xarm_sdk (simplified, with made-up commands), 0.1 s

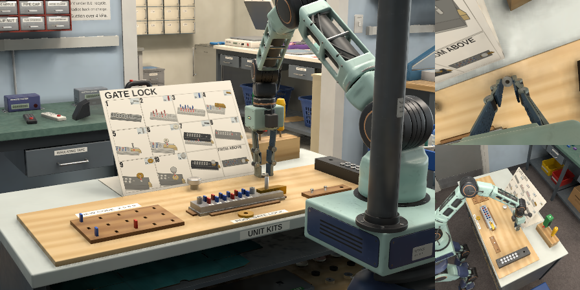R 591 -75 916, -1 0 -100, -8 -100 0, 25. Base. Camera -841 912 1395, 84 -49 -23, -50 -86 0
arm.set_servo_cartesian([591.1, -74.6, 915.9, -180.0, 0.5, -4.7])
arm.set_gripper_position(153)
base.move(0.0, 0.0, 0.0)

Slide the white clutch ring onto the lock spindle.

arm.set_servo_cartesian([591.1, -74.6, 923.9, -180.0, 0.5, -4.7])
arm.set_gripper_position(2)
base.move(-0.1, 0.2, 0.0)
